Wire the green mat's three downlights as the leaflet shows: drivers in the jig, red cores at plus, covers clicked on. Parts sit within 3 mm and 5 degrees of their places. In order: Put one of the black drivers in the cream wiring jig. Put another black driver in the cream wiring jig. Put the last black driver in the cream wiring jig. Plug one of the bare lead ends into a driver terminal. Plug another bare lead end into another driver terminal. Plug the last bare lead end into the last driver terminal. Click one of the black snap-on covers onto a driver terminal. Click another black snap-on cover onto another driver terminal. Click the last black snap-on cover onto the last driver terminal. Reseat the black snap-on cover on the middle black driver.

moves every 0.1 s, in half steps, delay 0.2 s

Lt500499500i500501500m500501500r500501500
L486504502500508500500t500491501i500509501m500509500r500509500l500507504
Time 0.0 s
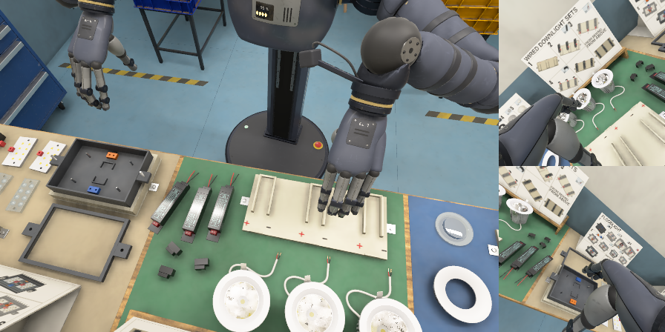C559 R425606367500600500467500406096t515488623i521606624m504606625r487607622l472604602e382594441 L531613312500600500534500594096t515512623i521394624m504394625r487393622l472396602e609602352

L464512506499520498500t500488501i500513501m500512500r500512500l500509505
L438520510499532496500t500485501i500514501m500512500r500512500l501509504
L416528512496544495500t500487500i500512500m500512500r500512500l501510504
L406532515496552495500t500488500i500511500m500512500r500512500l500508502
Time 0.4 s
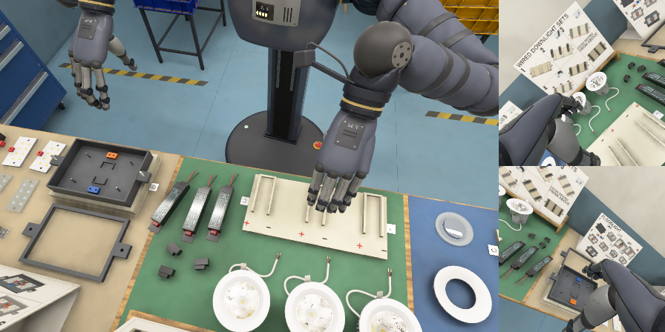C559 R425606367500600500467500406096t515488623i521606624m504606625r487607622l472604602e382594441 L525614313501600500543499590082t515502624i521406625m504404625r488403622l472403606e607602351

L405532516494554495500t500487500i500511500m500512500r500512500l500513501
L405534516495552497500t500499500i500501500m500504500r500506500l500507500
L403534516495552497500t500490499i500504499m500502499r500505500l500505500
L403532516495554497500t500498500i500504500m500504500r500504500l500503500
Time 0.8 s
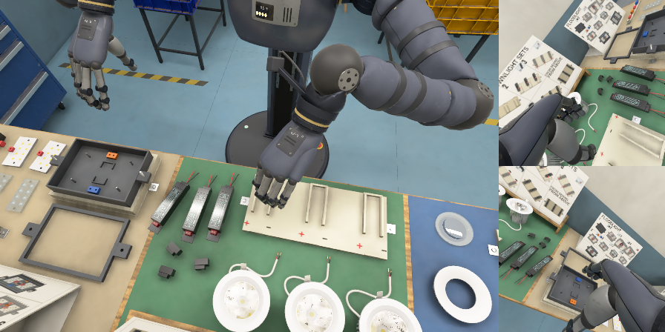C559 R425606367500600500467500406096t515488623i521606624m504606625r487607622l472604602e382594441 L505621316505600496575499566052t515486625i521420626m504418625r488418622l473417609e595606347

L405532517494554500500t500497500i500505500r500504500
L405532517494552500500t500500501m500504500l500502500
L405534516494552500500t501488498i500506499
L405532516494554500500t502476495i500512498m500505499
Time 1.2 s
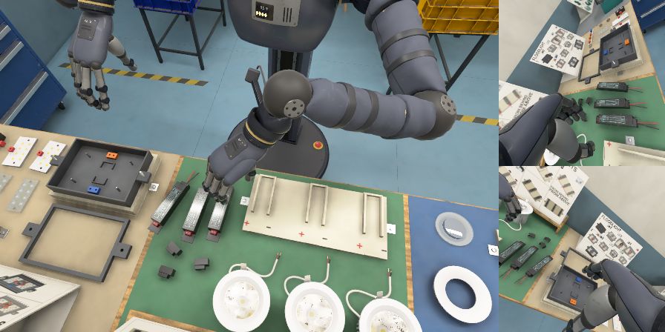C559 R425606367500600500467500406096t515488623i521606624m504606625r487607622l472604602e382594441 L483629320504599490595499531045t515483624i521424625m504422625r488423622l473421609e579610344

L406534515494554500500t500502500i500499500m500501500
L406534515494552502500
L409534516495552504500
L419542514493546504500
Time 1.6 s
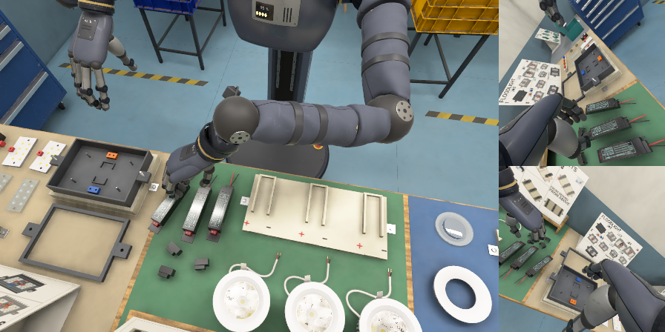C559 R425606367500600500467500406096t515488623i521606624m504606625r487607622l472604602e382594441 L461636323499599485600499490031t516473623i521429625m504425625r488423622l473422609e561612344

L433552511494538502500
L452562508496528501500
L470564505497518503500
L484556503499510502500e485516513
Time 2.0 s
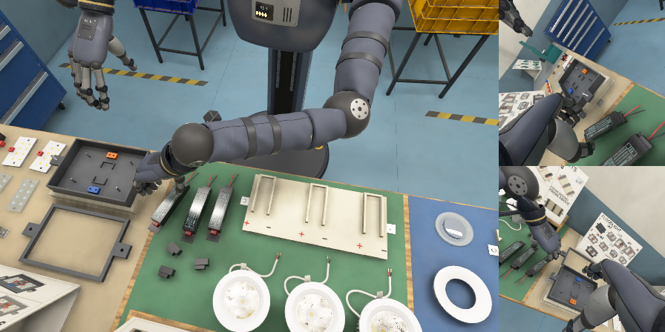C559 R425606367500600500467500406096t515488623i521606624m504606625r487607622l472604602e382594441 L444647326493598483591499459042t515482624i521425625m504424625r488423622l473422609e542613348

L494540502
L500522500
hold
hold
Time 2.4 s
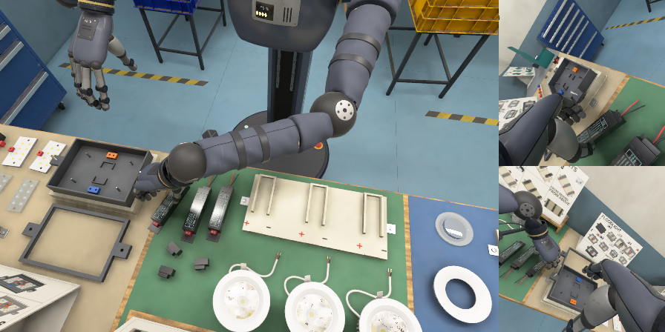C559 R425606367500600500467500406096t515488623i521606624m504606625r487607622l472604602e382594441 L441658326491598483588500453042t515482624i521425625m504424625r488423622l473422609e537616351

L500502500
L502516499
L504530499498502501500
L504530499
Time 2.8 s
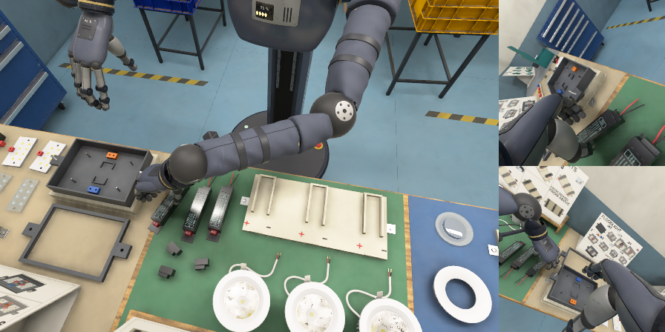C559 R425606367500600500467500406096t515488623i521606624m504606625r487607622l472604602e382594441 L441660326491598483588500453042t515482624i521425625m504424625r488423622l473422609e537618352

L502524499500500500500
L500514500
hold
hold
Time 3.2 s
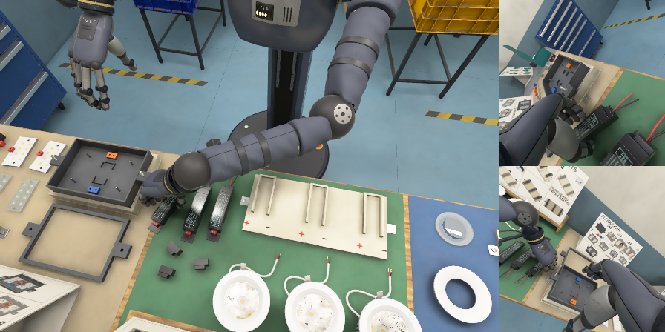C559 R425606367500600500467500406096t515488623i521606624m504606625r487607622l472604602e382594441 L442665326490598482588500452042t515482624i521425625m504424625r488423622l473422609e537620353

hold
Lt500495500i500504500m500504500r500505500l500505500
hold
Lt500495500i500504500m500504500r500505500l500505500
Lt500496500i500504500m500504500r500505500l500505500
Lt500496500i500504500m500504500r500505500l500505500
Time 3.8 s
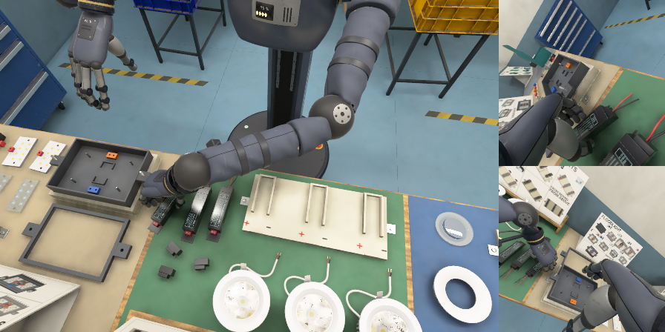C559 R425606367500600500467500406096t515488623i521606624m504606625r487607622l472604602e382594441 L441665326490598482588500452036t515479624i521428625m504427625r488427622l472425609e537620353

Lt500496500i500504500m500504500r500505500l500505500
Lt499500500i500505500m500499500r500505500l500505500
Lt500494499i500502500m500501500r500503500l500503500
Lt501487497i500505499m500502499l500501500
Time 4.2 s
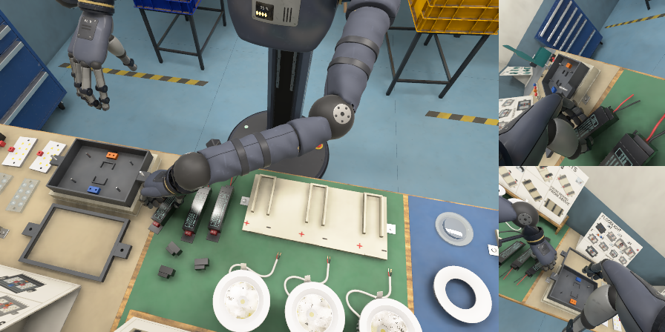C559 R425606367500600500467500406096t515488623i521606624m504606625r487607622l472604602e382594441 L441665326490598482588500452029t515475625i521431625m504431625r488433622l472431609e537620353

Lt502481495i500507498m500504499
L504488499t501483495r500503499
L508466500t501483495i499510497m500506498l500502500
L530454497500498500500i499511497r500504499
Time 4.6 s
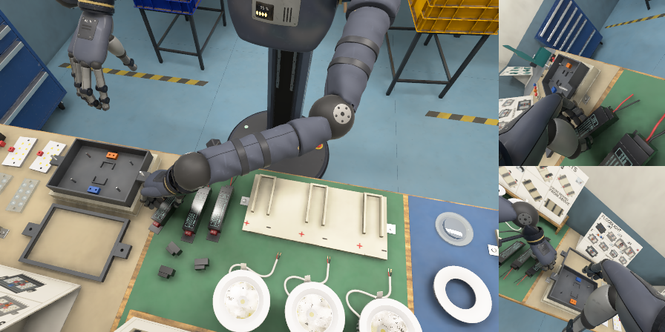C559 R425606367500600500467500406096t515488623i521606624m504606625r487607622l472604602e382594441 L441665326490598482588500452027t516473624i521432626m504431625r488435622l472434609e537620353

L563458494500496500500
L591470490500494500500
L603486489502494499500e601510483
L605494488502494499500e604508490
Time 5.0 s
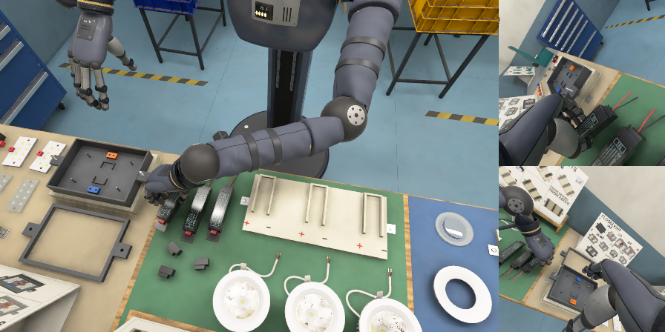C559 R424606367500600500467500406096t515488623i521606624m504606625r487607622l472604602e382594441 L449657325491598482589500454026t516472624i520431626m504432625r487436622l472436609e546619349

L604496490500492500500e601508497
L604496490502492499500
L605496490502494499500t499484496i500511497
L607496489502494499500
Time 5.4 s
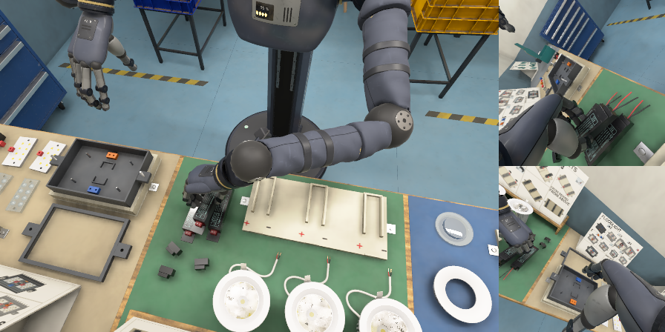C559 R425606367500600500467500406096t515488623i521606624m504606625r487607622l472604602e382594441 L472655323492598481591500459026t516472624i520431625m504432625r487436622l472436609e569621347

L605494488502494499500
L603494489500494500500
L604496490500494500500
L605496488501494498500e584482532
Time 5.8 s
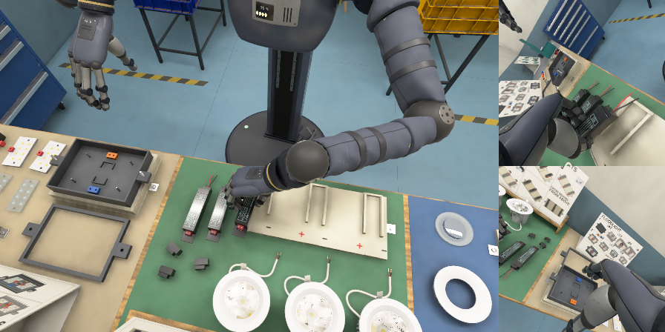C559 R425606367500600500467500406096t515488623i521606624m504606625r487607622l472604602e382594441 L495653320492598481593500463026t516473624i521432625m504432625r487437622l472436609e590622350

L605494488501494498500e580476533
L603494489500492500500e578476540
L603496489500492500500
L605496490502494499500
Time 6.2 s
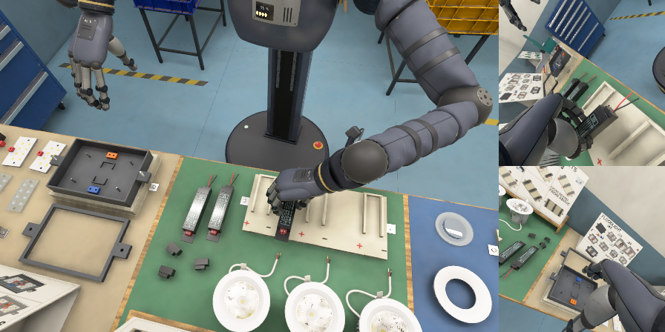C559 R425606367500600500467500406096t515488623i521606624m504606625r487607622l472604602e382594441 L522652317494598481595500469026t516473624i521432625m504432625r487437622l472436609e613617360

L604496490502494499500t498483495m500505499
L603494489499494498500
L605494488499494498500
L597504490502494499500
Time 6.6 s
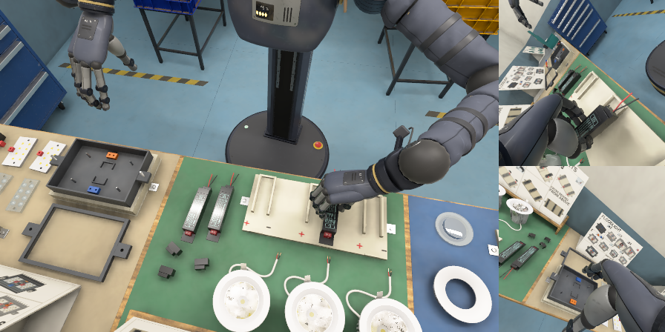C559 R425606367500600500467500406096t515488623i521606624m504606625r487607622l472604602e382594441 L542652315494598481596501473026t516473624i521432625m504432625r487437622l472436609e624613368

L581520491502494499500
L555530494
L524532497
L506524498
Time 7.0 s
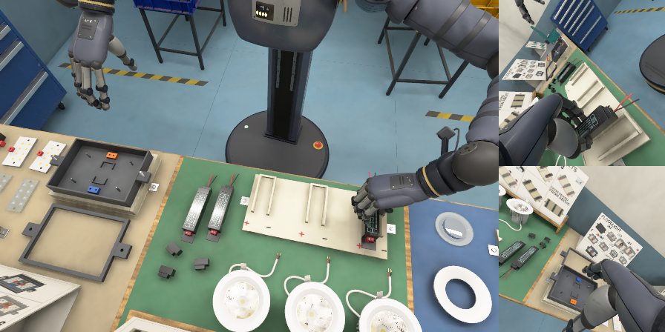C559 R425606367500600500467500406096t515488623i521606624m504606625r487607622l472604602e382594441 L565654313495598481598500478026t515473624i521432625m504432625r487436622l472436609e635606378

hold
hold
L501498502
hold
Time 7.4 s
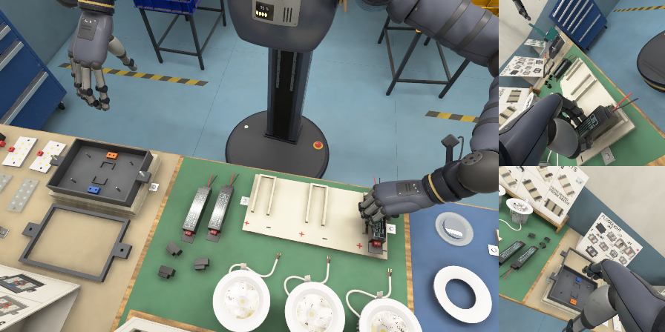C559 R425606367500600500467500406096t515488623i521606624m504606625r487607622l472604602e382594441 L566658312495598481598500478026t515473624i521432625m504432625r487436622l472436609e635607378

L501502502498500501500
L501510502496502501500
L501514502498504501500
L501516502
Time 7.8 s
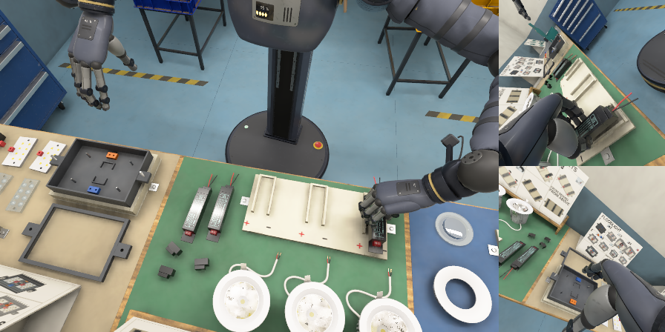C559 R425606367500600500467500406096t515488623i521606624m504606625r487607622l472604602e382594441 L567658312495598480598500478026t515473624i521432625m504432625r487436622l472436609e635607378

L499516502
L501514502
L501508502
hold
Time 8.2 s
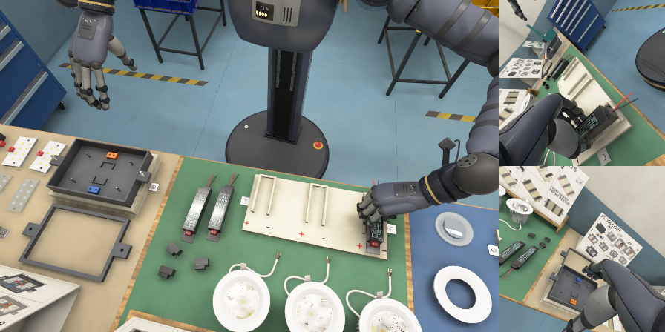C559 R425606367500600500467500406096t515488623i521606624m504606625r487607622l472604602e382594441 L566662313495598480597500476026t515473624i521432625m504432625r487436622l472436609e635608379

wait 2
Lt499487497i500507498m501504499
Lt500496499i500503500m500501500r500501500
Lt500501500i500499500m500499500r500499500l500499500
Lt500502500i500498500m500498500r500497500l500497500
Lt500503500i500497500m500497500r500496500l500496500
Lt500504500i500496500m500496500r500495500l500495500
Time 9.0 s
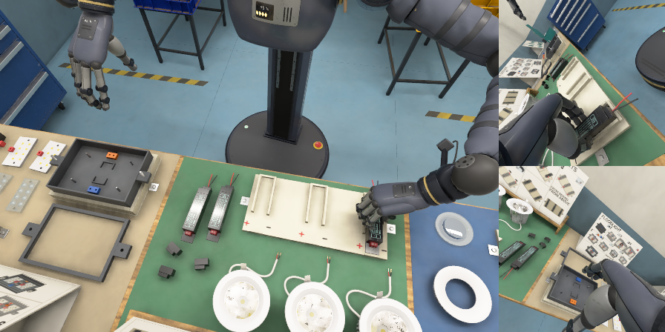C559 R425606367500600500467500406096t515488623i521606624m504606625r487607622l472604602e382594441 L566663313495598479597500476028t515474625i521431626m504431626r487436622l472436609e635608379

Lt500506500i500495500m500496500r500491500l500490500
Lt500504500i500497500
hold
hold
